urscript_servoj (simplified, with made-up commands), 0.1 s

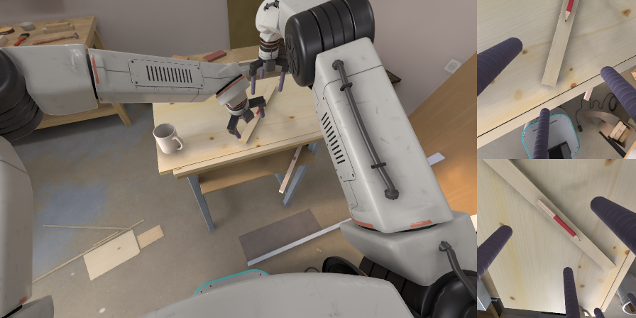R joints 121 -4 -17 49 39 -82 49, 806 -301 1052, 8 -5 -100, -59 -81 0, 116. L joints 116 7 66 92 76 58 -113, 638 -168 1037, 41 -29 -86, -16 -95 25, 116. Torso joints 754. Camera 130 -19 1503, 58 -14 -80, -24 -97 0
right: servoj([2.1148, -0.0697, -0.3046, 0.8631, 0.6761, -1.4231, 0.8615])
right: rq_move(0)
left: servoj([2.0259, 0.1267, 1.1597, 1.6135, 1.3244, 1.0068, -1.9763])
left: rq_move(1)
set_torso([0.754])

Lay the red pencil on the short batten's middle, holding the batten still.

halt
